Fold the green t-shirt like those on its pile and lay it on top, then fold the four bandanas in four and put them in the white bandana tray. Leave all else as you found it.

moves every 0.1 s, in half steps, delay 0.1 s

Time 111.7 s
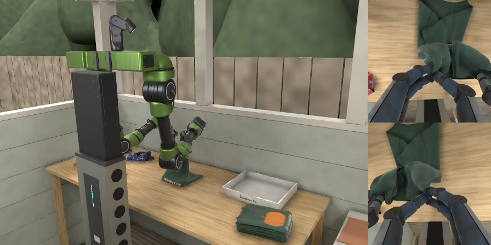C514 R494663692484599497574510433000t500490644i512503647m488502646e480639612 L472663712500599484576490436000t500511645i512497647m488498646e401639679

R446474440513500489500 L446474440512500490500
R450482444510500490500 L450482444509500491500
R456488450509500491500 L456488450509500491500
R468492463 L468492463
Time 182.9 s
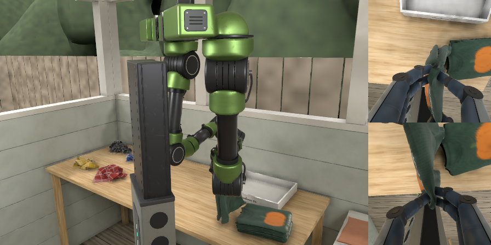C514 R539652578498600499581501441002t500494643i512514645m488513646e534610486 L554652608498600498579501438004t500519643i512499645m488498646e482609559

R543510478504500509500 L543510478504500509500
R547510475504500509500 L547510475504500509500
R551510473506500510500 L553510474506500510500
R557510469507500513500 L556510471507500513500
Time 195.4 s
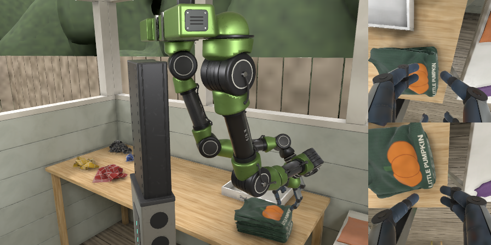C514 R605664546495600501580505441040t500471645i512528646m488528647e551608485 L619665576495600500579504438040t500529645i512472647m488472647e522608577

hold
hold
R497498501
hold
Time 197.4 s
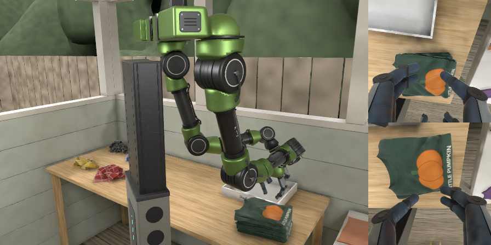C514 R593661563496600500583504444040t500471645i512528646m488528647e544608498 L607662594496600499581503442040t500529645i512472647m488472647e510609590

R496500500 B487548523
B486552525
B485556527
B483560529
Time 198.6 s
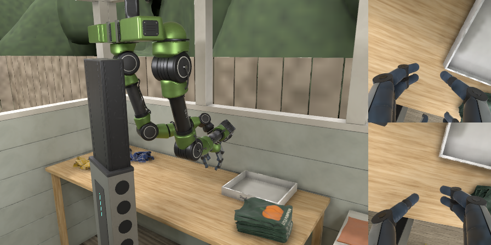C514 R531661646496600499594504467040t500471645i512528646m488528647e499608571 L537662680496600498593503464040t500529645i512472647m488472647e443609652

B480572535
B480571534
B481569533
B481566532
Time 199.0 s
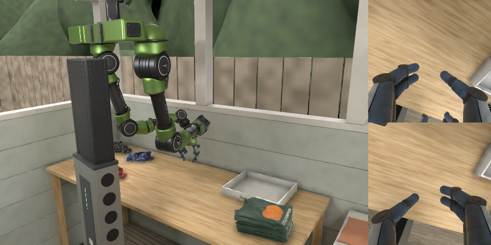C514 R500661675496600498597503476040t500471645i512528646m488528647e476608597 L502662709497600497596503473040t500529645i512472647m488472647e412609671

B482564531
B483561530
B484558528
B485555526
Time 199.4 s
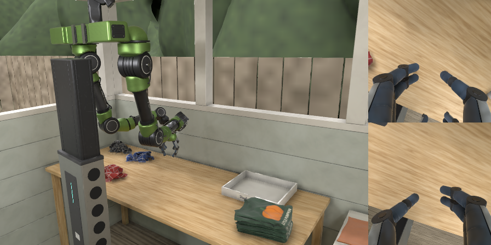C514 R466661700496600498599503486040t500471645i512528646m488528647e448608623 L465662734497600497599502483040t500529645i512472647m488472647e377609689

B487551524
B488546523
B489541520
B490537518
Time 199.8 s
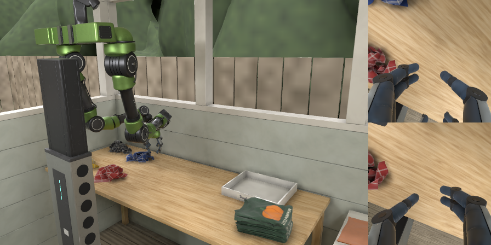C514 R445661714497600497600503492040t500471645i512528646m488528647e434608634 L441662748497600497599502489040t500529645i512472647m488472647e359609697

B492532515
B493526513
B495520510
B496515507
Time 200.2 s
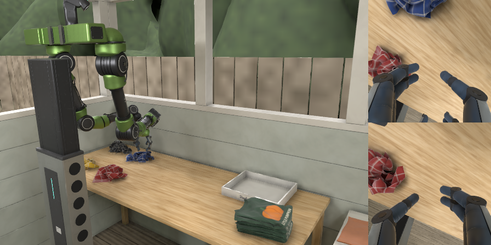C514 R428661724497600497600503497040t500471645i512528646m488528647e421608643 L423662757497600497600502494040t500529645i512472647m488472647e343609702

B498509504
hold
hold
hold
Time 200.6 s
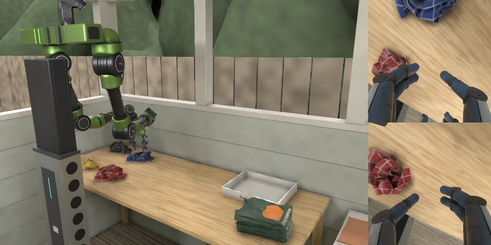C514 R423661726497600497600503498040t500471645i512528646m488528647e417608645 L417662760497600496600502495040t500529645i512472647m488472647e338609704

hold
hold
hold
R496508498497508496500t500505500i500495500m500494500 L490504506t500495500i500505500m500505500
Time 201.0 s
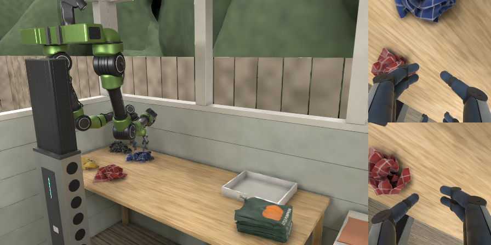C514 R423661726496600497600504498040t500471645i512528646m488528647e417608645 L418662760497600497600503495040t500529645i512472647m488472647e339609704

R496516498495514493500 L485506512500498500500
R495524497492520489500t500505500m500494500 L476510519500496500500t500495500i500505500m500505500
R495526497491524486500t500505500i500495500m500495500 L473510522i500502499m500502499
R493528496491526486500t500505500i500496500 L469512524502496501500t500491497i500507498m500507498
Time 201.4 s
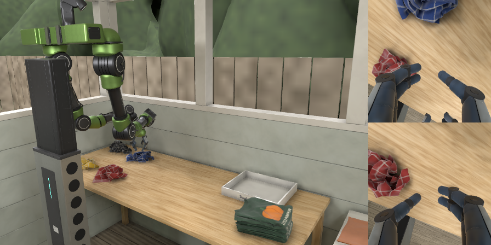C514 R423663726499600495600501493030t500475645i512524646m488522647e417608645 L416662761497600496600503496031t500524645i512476647m488476647e338609704

R493530496491528486500t500501500i500500501m500499500 L468512526502496501500t500497499i500502499m500503499
R493532496492530485500t500505498i500496499m500495498 L466512525502494501500t500493498i500505499m500506499
R493534496491532482500t500501500i500498500m500499500 L465512527t500501501i500499501m500499501
R490534497491534482500t500504499i500496499m500496499 L463514528501494498500t500504501m500498501
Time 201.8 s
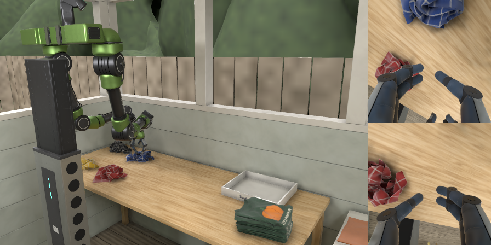C514 R422668726506599489597491476021t500481644i512520646m488518646e415609644 L411664766497600497600503499019t500518644i512481645m488482645e336609704

R488536496494536481500t500507498i500495498m500495498 L459514530501494498500t500505502
R488538498496538482500t500499501i500500501m500501501 L456516531501494498500
R486540497497540480500i500501501m500503501 L454516532502494501500
R485540499500542479500 L450516530502494501500
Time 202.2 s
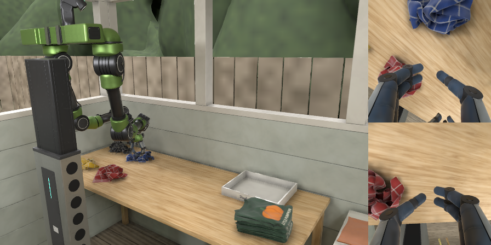C514 R421673725513598484590482461013t500485644i512516645m488515645e414609643 L406666770498600497600502501026t500522645i512480646m488479646e335609704

R482542500501544480500 L449516532502492501500
R481544501504544480500 L446518530501492498500
R478546502509546480500 L445518532501492498500
R475546505512546481500 L443518531501492498500
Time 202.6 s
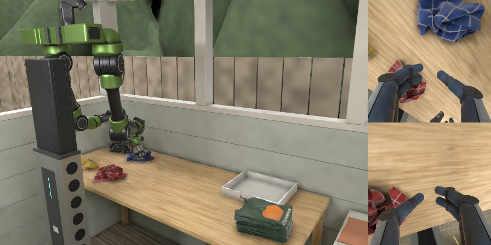C514 R419679725519596479577473442020t500481646i512518647m488518647e412609642 L398669775498600498600502505026t500523646i512480646m488479646e333610704

R471544507517546482500 L444518529502492501500
R468544510519544485500 L443518526502492501500
R464544513524542488500 L443518526502492501500
R459542517528540490500 L444518525503492499500
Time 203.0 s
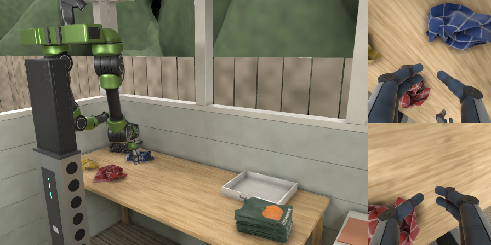C514 R414687727524595481554471421021t500480646i512518647m488519647e409610639 L388672781499600498600502510026t500523646i512480646m488479646e330610704

R456540520531536494500 L445518523503492499500
R450536521532532499500 L447518519503492499500
R449532520531530505500 L448516518
R450526517523528512500 L451514515500494500500
